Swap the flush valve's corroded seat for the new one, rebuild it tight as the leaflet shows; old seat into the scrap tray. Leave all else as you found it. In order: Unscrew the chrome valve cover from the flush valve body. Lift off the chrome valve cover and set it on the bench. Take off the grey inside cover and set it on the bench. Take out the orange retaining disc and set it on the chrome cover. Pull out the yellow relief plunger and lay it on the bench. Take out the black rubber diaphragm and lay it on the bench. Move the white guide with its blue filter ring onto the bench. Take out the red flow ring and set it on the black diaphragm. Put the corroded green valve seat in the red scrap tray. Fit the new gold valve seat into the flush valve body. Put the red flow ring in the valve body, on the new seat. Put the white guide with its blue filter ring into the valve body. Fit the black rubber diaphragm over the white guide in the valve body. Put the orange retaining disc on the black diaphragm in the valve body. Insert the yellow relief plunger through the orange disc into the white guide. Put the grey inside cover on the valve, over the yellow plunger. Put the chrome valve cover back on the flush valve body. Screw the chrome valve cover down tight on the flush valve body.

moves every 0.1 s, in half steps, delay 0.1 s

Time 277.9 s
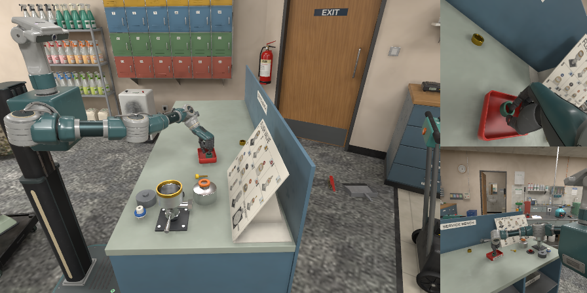C528 R482653532497599487595499469002t515534624i516559625m506543574r490540565l478540559e417595474

R496454498
R497468499
R499484498
hold
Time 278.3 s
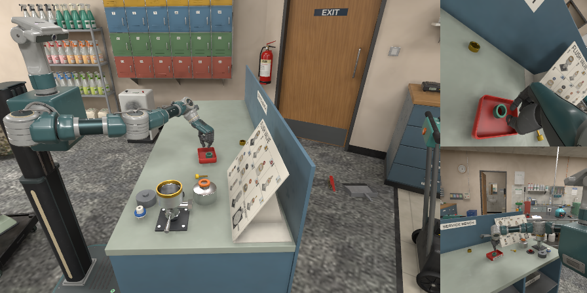C528 R482646532496599487595500469003t515534624i516559625m506544574r490540566l478540559e418591473

hold
hold
B500504500
B501511500
B502519500
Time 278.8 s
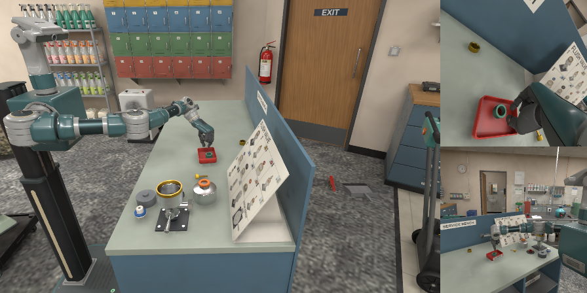C528 R482646533496599488595500469003t515534624i516559625m506544574r490540566l478540559e418591475

B503528500
B503535500
B504542500
R497498502 B504547501
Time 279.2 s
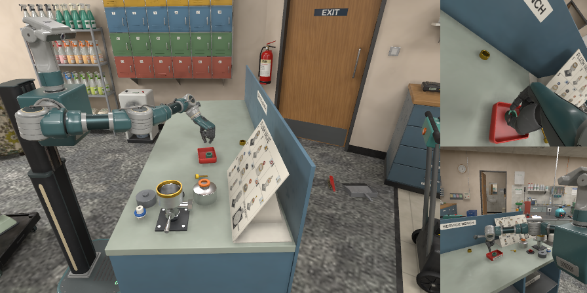C528 R484646548496599488595500469003t515534624i516559625m506544574r490540566l478540559e419591490

B505552501
B505556500
B506559500
B506562500
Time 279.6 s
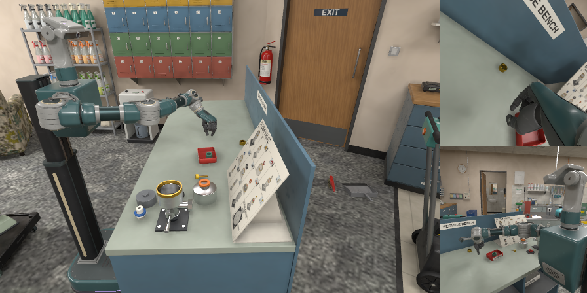C528 R486646572496599488595500469003t515534624i516559625m506544574r490540566l478540559e422591513

B506563500
B506563500
B506562500
B506560500
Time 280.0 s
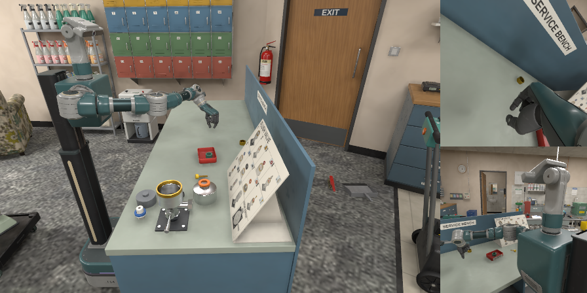C528 R489646600496599487595500470003t515534624i516559625m506544574r490540566l478540559e424591541

B505556500
B505552500
B504548500
B504542500
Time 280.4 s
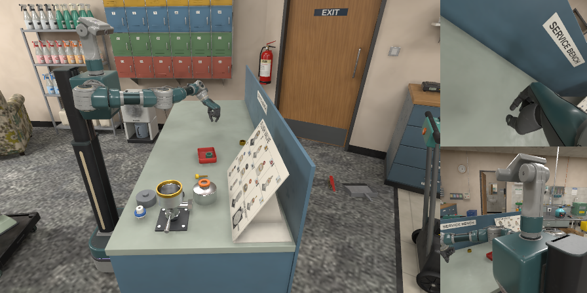C528 R491646623496599487595500469003t515534624i516559625m506544574r490540566l478540559e427591564

B503535501
B503528500
B502521500
B501513500
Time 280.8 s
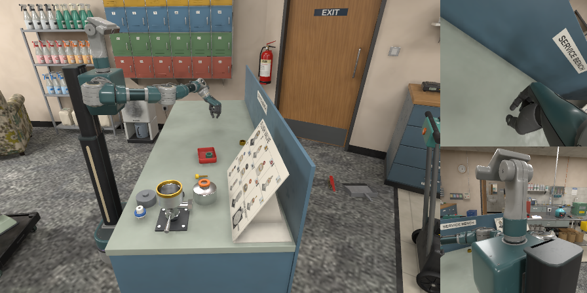C528 R493646636496599487595500469003t515534624i516559625m506544574r490540566l478540559e428591576

B500506500
hold
hold
hold
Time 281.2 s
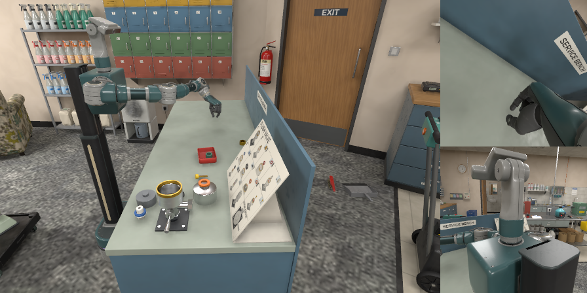C528 R492646637496599487595500469003t515534624i516559625m506544574r490540566l478540559e428591578

hold
R502500492t500499500i500501500
R509500479
R520502459502500499500
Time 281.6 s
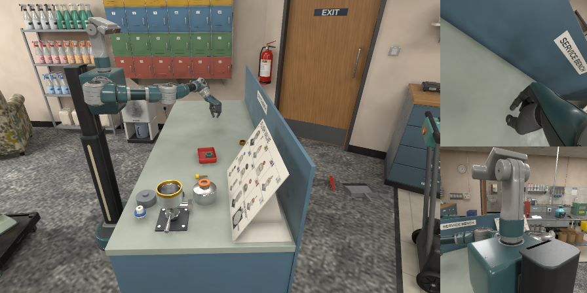C528 R494646635496599487595500469003t515533624i516560625m506544574r490540566l478540559e429591576

R529504442504500500500
R538504422506498499500
R542504413
R545506410503500498500e513502426
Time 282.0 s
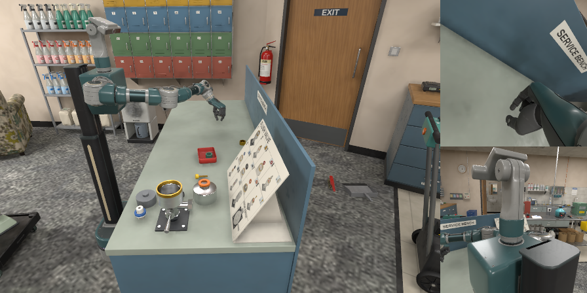C528 R502647620497599490596500470004t515533624i516560625m506544574r490540566l478540559e433593562

R546506411506500499500e510500430
R546506411506498499500e507502432
R546506411
R547506413503500498500
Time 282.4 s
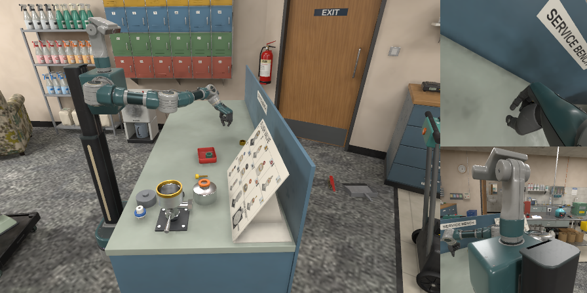C528 R512649600498600494596500471004t515533624i516560625m506544574r490540566l478540559e434593547

R547506413505500497500
R546508411506498499500
R545506414506498499500
R539504424
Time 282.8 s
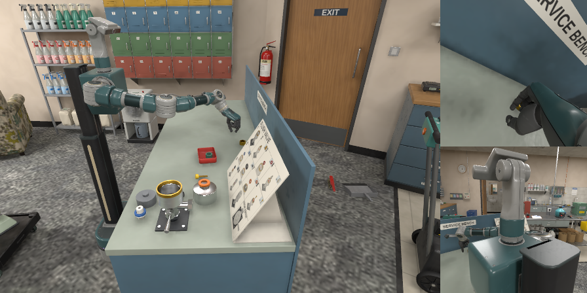C528 R522651581499600498596500472004t515533624i516560625m506544574r490540566l478540559e433595536

R533504437503500498500e500496484
R522504458e499496491
R513500474
R504500491
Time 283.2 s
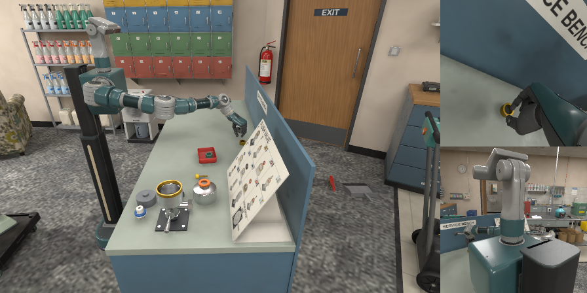C528 R528652570500600500596500472004t515533624i516560625m506544574r490540566l478540559e433594533

R499498498
hold
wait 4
R498498504
hold
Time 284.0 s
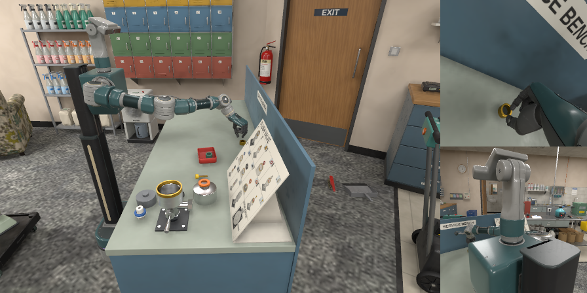C528 R528652570500600500596500472004t515533624i516560625m506544574r490540566l478540559e433594533

hold
R497498502
hold
R496502500
R496508500
R496516500
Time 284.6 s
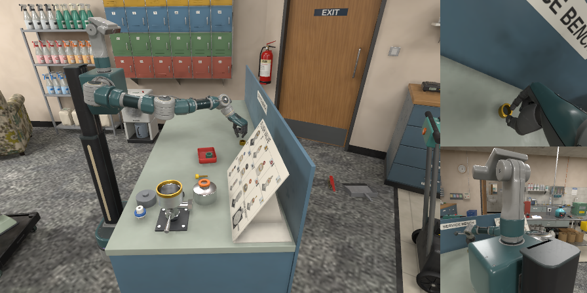C528 R528652570500600500596500472004t515533624i516560625m506544574r490540566l478540559e433595533

R497520502
R497522502
R496524500
R496522500
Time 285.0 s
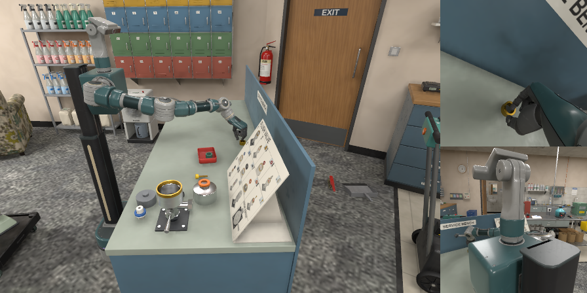C528 R528657570500600500596500472004t515533624i516560625m506544574r490540566l478540559e432598534

R496518500
R497510502
R497504502
hold
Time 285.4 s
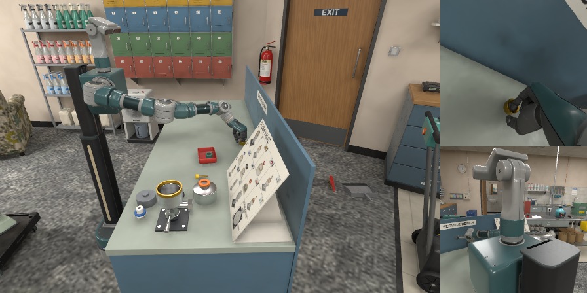C528 R527660570500600500596500472004t515533624i516560625m506544574r490540566l478540559e432599534

Rt500502500i500498500
Rt500505500i500496500
hold
Rt500504500i500496500
Rt500504500i500496500
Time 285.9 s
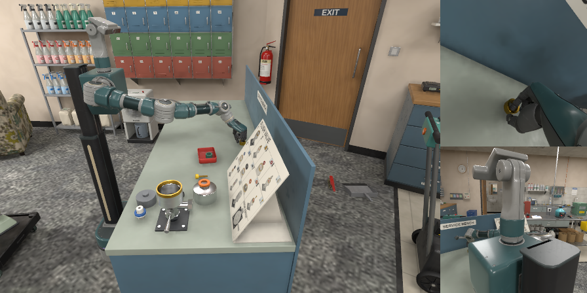C528 R527660570500600500596500472000t515537624i516557625m506544574r490540566l478540559e432599534

Rt500504500i501495500
Rt500501499i500498499
Rt501505498i501494498m500500498r500500499l501500499
Rt501507497i501493497m500500497r500500497l501500497
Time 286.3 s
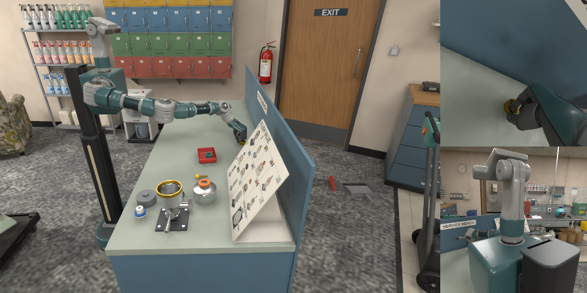C528 R527660570500600500596500472000t515538624i516555626m506544574r490540566l478540559e432599534

Rm500500497
Rm500500497r500500497
Rm500500497r500500497l500500498
Rm500500497l500500498
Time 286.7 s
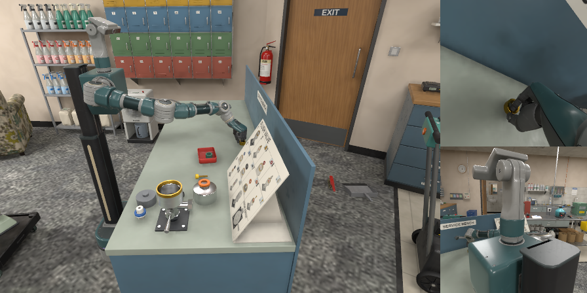C528 R527660570500600500596500472000t515539624i516554625m506544570r490540562l479540556e432599534

Rm500500497r500500497l500500498
R498490501
R498480501m500500497r500501498l500501498
R497468502
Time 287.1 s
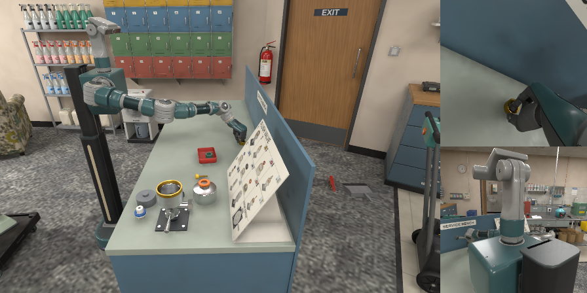C528 R527659570500600500596500472000t515539624i516555625m507544567r490540559l479540554e432598534

R493458500
R480452489500502500500i501493498m500501499r500502499l500501499
R461454476500506500500
R441458462498510501500e487476429
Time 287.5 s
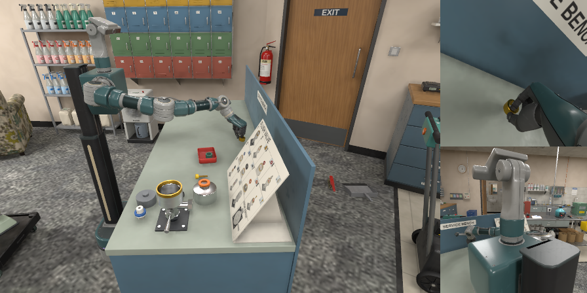C528 R525651568500600500596500471000t515540624i516555626m507545565r490542558l478541552e431595526

R426456452497514502500
R420456449497514502500
R419456447497514502500
R419456447498516504500
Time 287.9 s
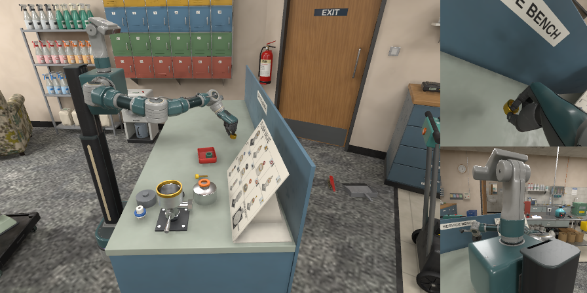C528 R510642558500600498592499462000t515540624i516555626m507545564r490542557l478542552e426590508

R417456448498516504500
R417458448498516504500e461478437
R418458446496516505500e463472443
R419456447496516505500
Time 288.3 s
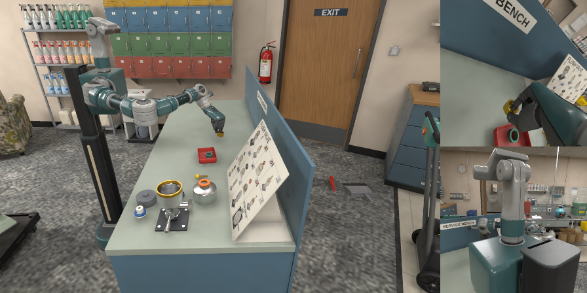C528 R492632547498600497587500451000t515540624i516555626m507545564r490542557l478542552e417585494

R417458448498514504500
R419456447498514504500
R422456448498516504500
R430462455498514504500
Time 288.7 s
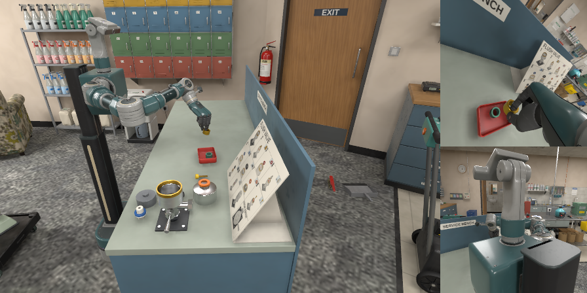C528 R475623535496600495581501442000t515540624i516555626m507545564r490542557l478542552e407582483

R441470465498510504500
R458478476498508504500
R476486486
R488492495499502503500
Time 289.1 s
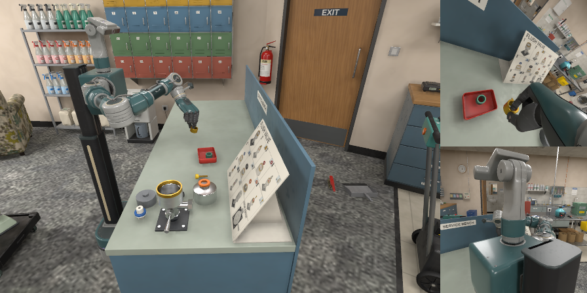C528 R464618528494600495577501436000t515540624i516555626m507545564r490542557l478542552e401581478

hold
hold
hold
B500498500
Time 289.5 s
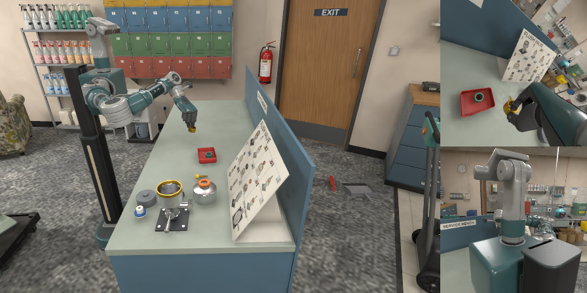C528 R463617527493600495577502436000t515540624i516555626m507545564r490542557l478542552e401580478

B499495500
B499489500
B498483500
B498477500
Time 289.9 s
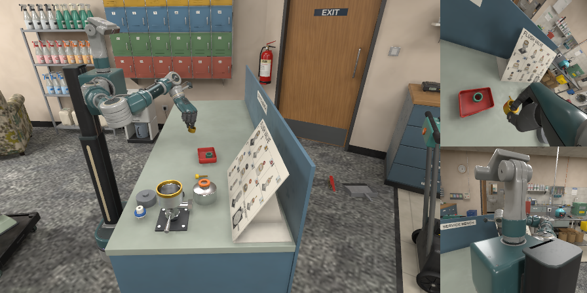C528 R463617525493600495577502436000t515540624i516555626m507545564r490542557l478542552e401580474

B497471500
B497466500
Rt500505499i501492497 B497462500
B497459500
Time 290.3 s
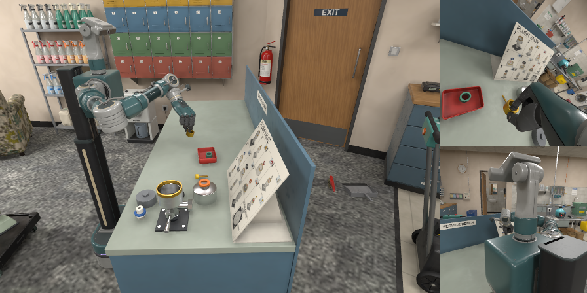C528 R462617511493600495577502436000t515540624i516555626m507545564r490542557l478542552e399580460

B496455500
B495452500
B495450500
B495448500
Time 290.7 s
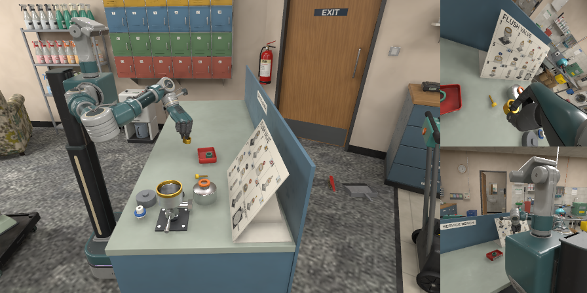C528 R460617492493600495577502436000t515539624i516554625m507545564r490542557l478542552e398580440

B495447500
B495447500
B495447500
B495448500
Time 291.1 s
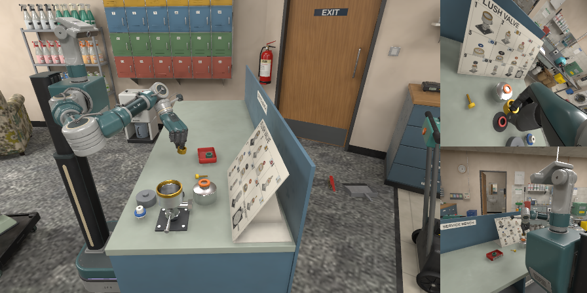C528 R457617469493600495577502436000t515539624i516554625m507545564r490542557l478542552e395580417

B495449500
B496451500
B496454500
B496458500
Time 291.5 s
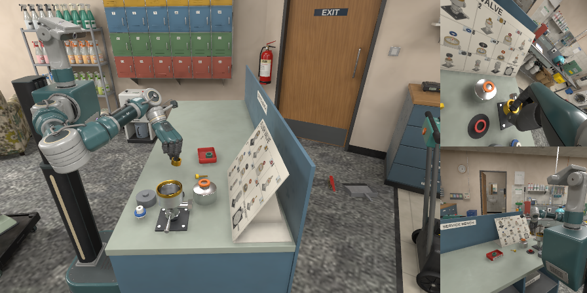C528 R455617447493600495577502436000t515539624i516554625m507545564r490542557l478542552e394580396

B496462500
B497466500
B498470500
B498476500
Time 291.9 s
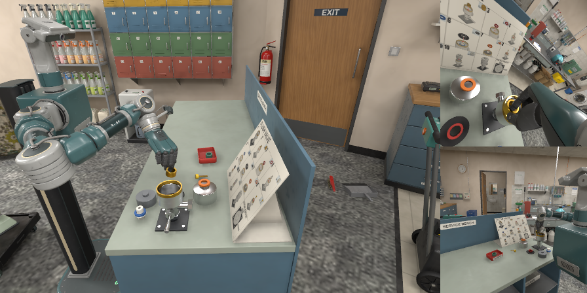C528 R454617431493600495577502436000t515539624i516554625m507545564r490542557l478542552e392580381

B498481500
B499487500
B499493500
hold
